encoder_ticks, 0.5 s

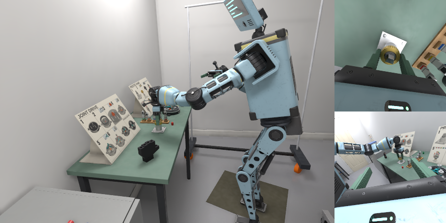R joints 25 24 -2 124 -83 69 -40, 405 -115 1096, 23 97 -7, 97 -23 -7, 110. L joints 67 30 -41 60 48 -95 -138, 584 354 864, 0 1 -100, 48 -88 -1, 51. Torso joints 487. Base. Camera -137 1327 1354, 52 -79 -33, -85 -53 -7
2334,2318,2025,3455,1099,2830,1590,110,2815,2393,1582,2728,2600,972,483,51,487,0,0,2048

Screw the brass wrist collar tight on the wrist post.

2335,2318,2025,3455,1099,2830,1591,110,2825,2404,1550,2732,2622,981,286,65,487,0,0,2048
